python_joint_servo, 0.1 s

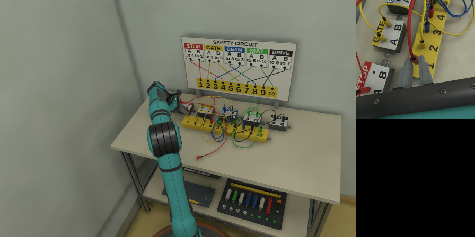R joints -33 8 102 -40 79 -71, 679 225 102, 27 -59 -76, -91 -42 0, 12. Base. Camera -440 -353 1150, 66 38 -66, 39 -91 -14
arm.servo_j([-0.568, 0.141, 1.781, -0.707, 1.387, -1.239])
arm.gripper.move(0.012)
base.move(0.000, 0.000, 0.000)

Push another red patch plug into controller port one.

arm.servo_j([-0.566, 0.139, 1.782, -0.707, 1.387, -1.241])
arm.gripper.move(0.000)
